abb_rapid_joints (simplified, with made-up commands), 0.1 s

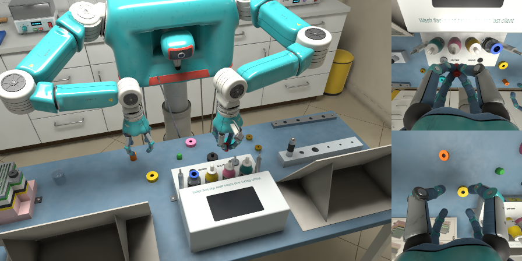R joints 60 52 -79 132 66 -84 47, 291 -181 130, -1 1 -100, 71 70 0, 58, tips 0 -36 123, 36 0 123, 0 36 123, -36 0 123. L joints 78 33 -75 96 -97 86 33, 429 75 197, -1 1 -100, 71 -71 -1, 9, tips 0 11 123, 11 0 122, 0 -12 122, -11 0 122. Torso joints 590. Base. Camera 1069 -171 838, -74 18 -65, 25 97 -2
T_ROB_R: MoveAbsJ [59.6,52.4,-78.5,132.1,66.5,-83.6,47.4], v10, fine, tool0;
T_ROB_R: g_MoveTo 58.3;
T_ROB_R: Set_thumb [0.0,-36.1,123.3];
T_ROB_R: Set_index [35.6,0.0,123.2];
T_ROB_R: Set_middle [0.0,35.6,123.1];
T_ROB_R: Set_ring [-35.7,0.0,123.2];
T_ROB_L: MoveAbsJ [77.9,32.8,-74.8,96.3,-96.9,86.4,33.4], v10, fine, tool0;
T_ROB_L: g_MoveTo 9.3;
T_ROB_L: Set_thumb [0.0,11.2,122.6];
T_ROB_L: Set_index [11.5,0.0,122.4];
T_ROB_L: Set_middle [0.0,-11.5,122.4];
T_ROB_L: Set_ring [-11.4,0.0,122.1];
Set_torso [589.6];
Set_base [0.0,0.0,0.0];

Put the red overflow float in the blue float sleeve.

T_ROB_R: Set_thumb [0.0,-35.9,123.3];
T_ROB_R: Set_index [35.9,0.0,123.3];
T_ROB_R: Set_middle [0.0,35.9,123.1];
T_ROB_R: Set_ring [-36.0,0.0,123.3];
T_ROB_L: MoveAbsJ [80.3,23.8,-75.1,87.1,-97.1,86.4,33.4], v400, fine, tool0;
T_ROB_L: g_MoveTo 0.0;
T_ROB_L: Set_thumb [0.0,3.2,117.6];
T_ROB_L: Set_index [-0.6,0.0,115.4];
T_ROB_L: Set_middle [0.0,1.5,115.4];
T_ROB_L: Set_ring [-0.4,0.0,116.1];
Set_base [0.1,0.0,0.0];
